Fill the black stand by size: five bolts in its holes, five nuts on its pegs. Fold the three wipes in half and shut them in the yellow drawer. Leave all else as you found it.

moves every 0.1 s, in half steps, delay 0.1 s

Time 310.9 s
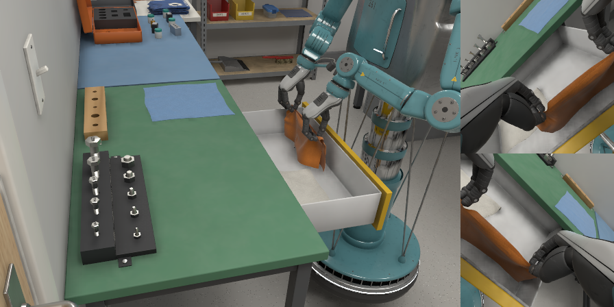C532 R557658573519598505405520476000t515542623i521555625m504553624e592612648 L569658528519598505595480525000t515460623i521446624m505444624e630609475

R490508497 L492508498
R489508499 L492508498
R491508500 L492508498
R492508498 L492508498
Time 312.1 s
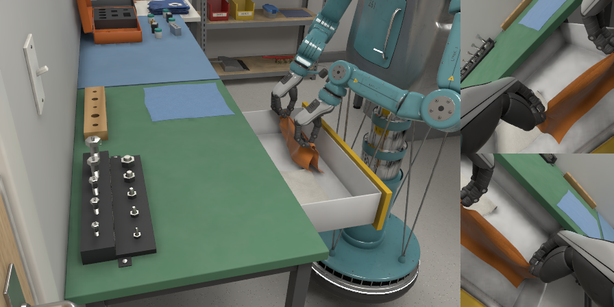C532 R552662572518598504405518476000t515542623i521555625m504553624e590612646 L563662527517598504595482525000t515460623i521446624m505444624e628610476

R489506499501500503500 L492506498
R490506497499500502500 L492506498499500502500
R490506497498500503500 L490506497
R489506499 L490506497501500503500
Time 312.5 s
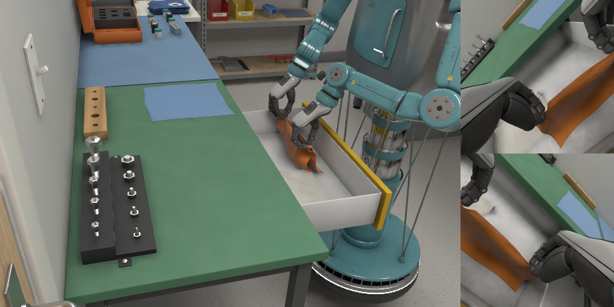C532 R550664571516599504404517476000t515542623i521555625m504553624e590612645 L561664526517599504595483525000t515460623i521446624m505444624e628610477

R492508498 L490508497500500504500
R492508498499500502500 L492508498
R492506498 L492508498
R489506499501500503500 L491506500499500502500
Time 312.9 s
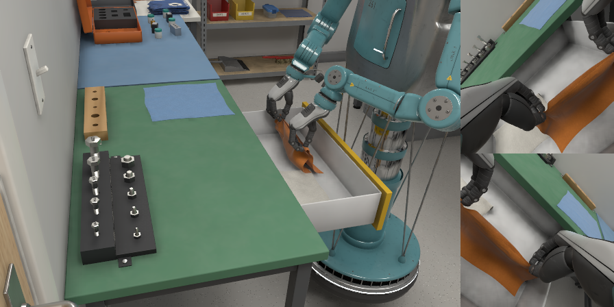C532 R548665571515599504404515475000t515542623i521555625m504553624e589612645 L559665526515599504596485525000t515460623i521446624m505444624e627610477

R490508497 L491506500
R492508498499500502500 L492508498501500503500
R492508498499500502500 L492508498
R492508498498500503500 L493508496499500502500
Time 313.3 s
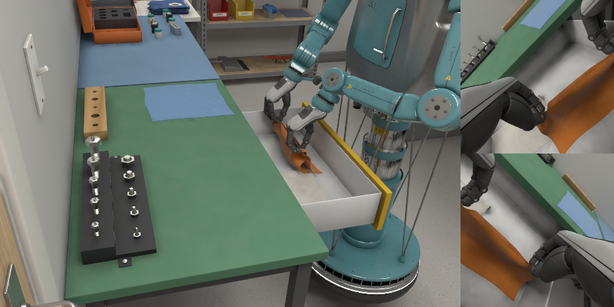C532 R546667571513599504404514476000t515542623i521555625m504553624e589612644 L558667525513599504596486525000t515460623i521446624m505444624e627610477

R492508498 L490508497
R494508499 L492508498499500502500
R492506498499500502500 L492508498498500503500
R492508498 L492508498
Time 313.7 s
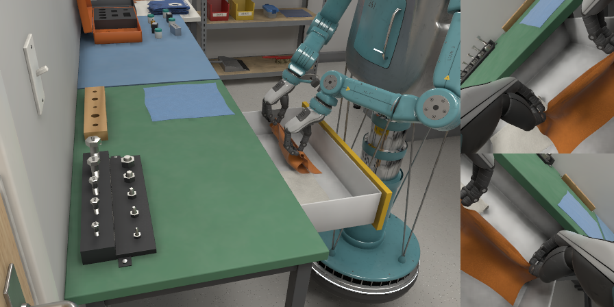C532 R544668570512599503404512475000t515542623i521555625m504553624e589612644 L556668525512599503596488525000t515460623i521446624m505444624e626610478

R492508498501500503500 L492508498501500503500
R492508498501500503500 L492506498501500503500
R492508498498500503500 L492508498
R491508500 L491508500499500502500
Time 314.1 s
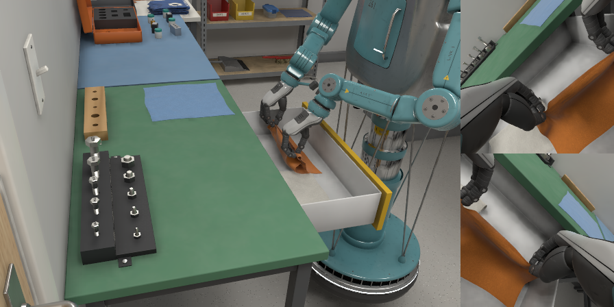C532 R543670569510599502404510475000t515542623i521555625m504553624e589612643 L554670524510599503596489525000t515460623i521446624m505444624e626610479

R491508500499500502500 L491508500
R490508497e490498497 L492508498499500502500
R492508498501500503500 L490508497500500504500
R491508500 L490506497
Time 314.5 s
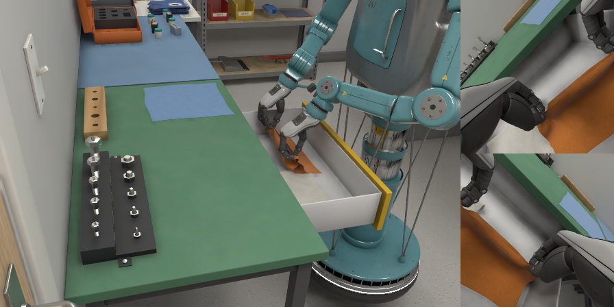C532 R541672569509600502404509475000t515542623i521555625m504553624e587612642 L552672524508600502597492525000t515460623i521446624m505444624e625610479

R492506498499500502500 L492508498
R492506498498500503500 L492508498499500502500
R492508498 L492508498
R492508498 L492506498499500502500
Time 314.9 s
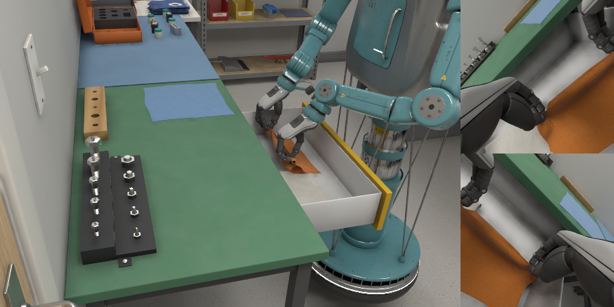C532 R539673569507600502403507475000t515542623i521555625m504553624e587612642 L550673524507600502597492525000t515460623i521446624m505444624e625611480

R490506497499500502500 L492506498499500502500
R490508497 L490506497501500503500
R492508498499500502500 L490508497501500503500
R492506498501500503500 L490508497499500502500
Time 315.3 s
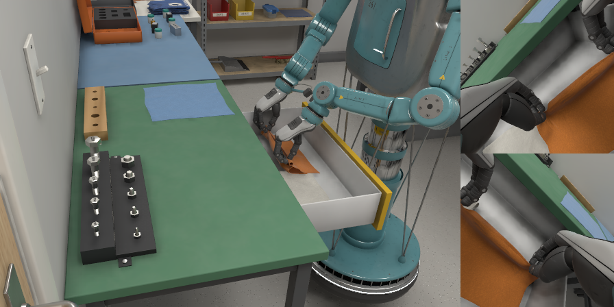C532 R537675568506600501403506475000t515542623i521555625m504553624e587612640 L548675523506600502597494525000t515460623i521446624m505444624e624611481

R490506497501500503500 L491506500499500502500
R490506497499500502500 L492506498499500502500
R489506499499500502500 L492506498499500502500
R489506499498500503500 L490506497499500502500e492498498
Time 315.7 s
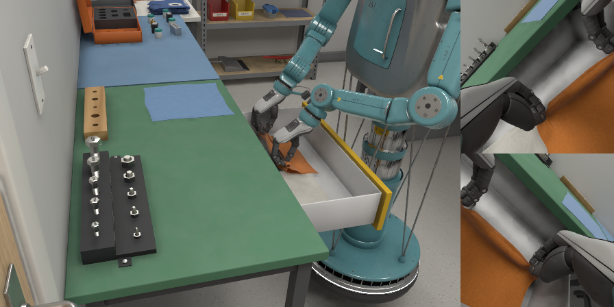C532 R535676568504600501403505475000t515542623i521555625m504553624e586612639 L546676523505600501597495525000t515460623i521446624m505444624e623611482

R490506497 L490508497501500503500e492498498
R492508498 L490508497501500503500
R492506498501500503500 L492506498499500502500
R492506498 L490506497499500502500
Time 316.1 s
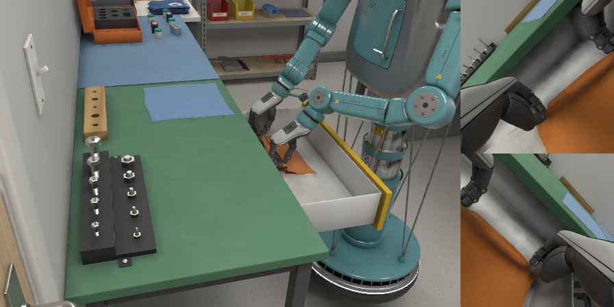C532 R533678567503600501403503475000t515542623i521555625m504553624e586612638 L544678522503600501597497525000t515460623i521446624m505444624e622611482

R490506497499500502500 L490506497499500502500
R489508499499500502500 L490506497501500503500
R490506497 L492506498499500502500
R492506498499500502500 L491506500499500502500
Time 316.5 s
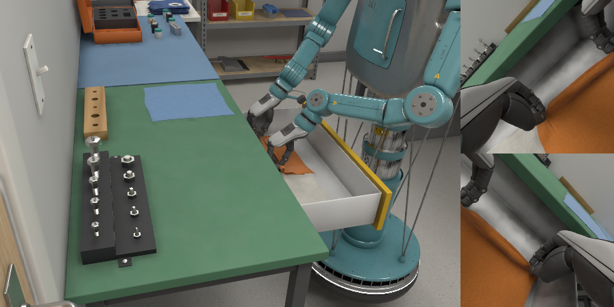C532 R531679567502600500403502475000t515542623i521555625m504553624e585612637 L543679521502600500597498525000t515460623i521446624m505444624e621611482

R491506500 L489506499499500502500
R491506500499500502500 L490506497501500503500
R490504497 L492504498
R493504496501500503500 L492504498499500502500
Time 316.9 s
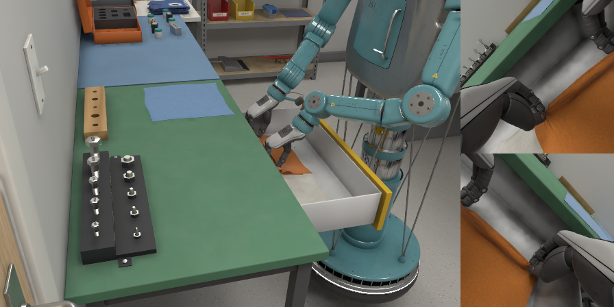C532 R529680566501600500403501475000t515542623i521555625m504553624e585612636 L541680521501600501597499525000t515460623i521446624m505444624e620611483

hold
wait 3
Rt501504499i499496499m500500501
Rt501496501i500502500m500505501
Rt500492502i500505501m500507502 Lt501496499i500503499m500499500
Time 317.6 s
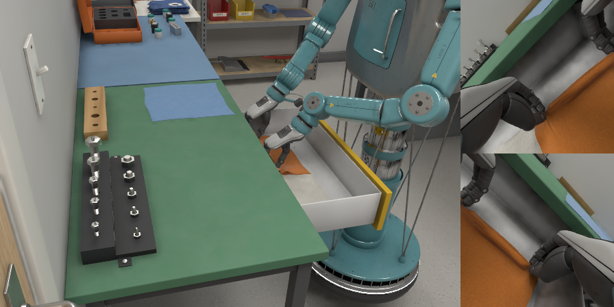C532 R529680566500600500403500475000t515541623i521555625m504554624e585612635 L540680521500600500597500525000t515460623i521446624m505444624e619611484

Rt501492502i500506501m500506501 Lt500502501i500498501m500497501
Rt500494501 Lt500506502i500495501m500496501
Rt500498500i500501500 Lt500507502i500494501
Lt500505501
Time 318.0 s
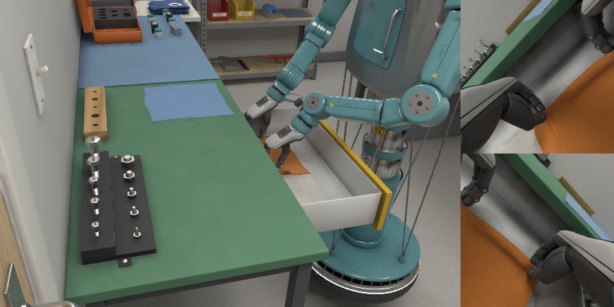C532 R529680566500600500403500475012t515533625i521560626m504560625e585612635 L540680521500600500597500525009t515464624i521442625m505441625e619611484

Rt500498500i500502500m500502500 Lt500504500i500496500m500497500
Rt500496500i500504500m500504500 Lt500504500i500496500m500496500
Rm500503500 Li500497500
Rt500498500
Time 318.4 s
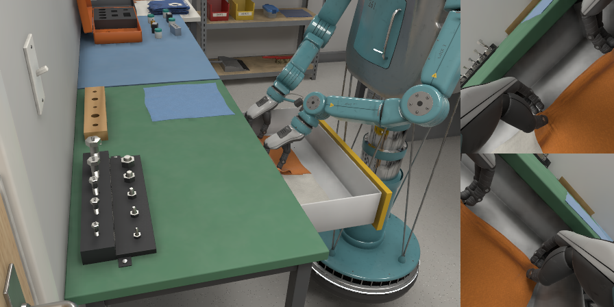C532 R529680566500600500403500475017t515531624i521563626m504563625e585612635 L540680521500600500597500525016t515469624i521437625m504438625e619611484

Rt500498500i500502500m500502500 Lt500503500i500497500m500497500
Rt500497500i500503500m500504500 Lt500504500i500497500m500496500
Li500497500
Rm500502500
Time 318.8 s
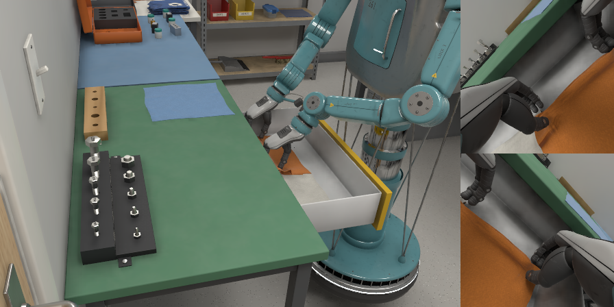C532 R529680566500600500403500475024t515528624i521566626m504567625e585612635 L540680521500600500597500525024t515473624i521434625m504433625e619611484

Rt500499500
hold
Rt500497500i500503500m500502500 Lt500503500i500497500m500497500
Rt500496500m500503500
Rt500497500
hold
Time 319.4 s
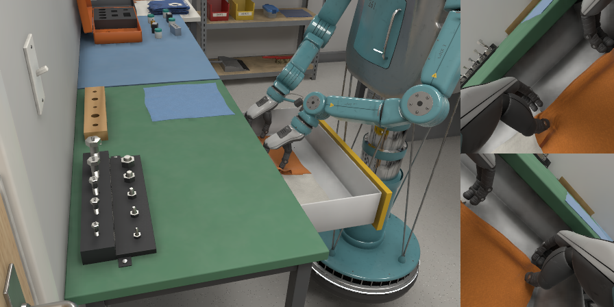C532 R529680566500600500403500475031t515524624i521569626m504570625e585612635 L540680521500600500597500525031t515476624i521430625m504430625e619611484

Rt500498500i500502500m500502500 Lt500503500i500498500m500498500
Ri500502500m500502500 Li500498500
Ri500502500
hold
Rt501498500i500502500m500501500 Lt501501500i500499500m500499500
hold
Li500499500
